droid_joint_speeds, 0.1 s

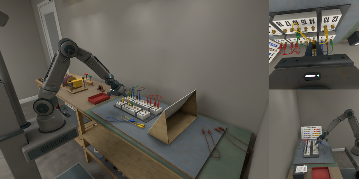R joints 36 25 23 119 20 1 -36, 609 -134 145, 62 -4 -78, 4 100 -1, 12. Torso joints 488. Base. Camera -138 -966 629, 67 65 -36, 68 -73 -4

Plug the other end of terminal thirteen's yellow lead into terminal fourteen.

[0.17, 0.23, 0.18, 0.06, -0.14, -0.28, -0.03, 1.00, 0.000, 0.000, 0.000, 0.00]
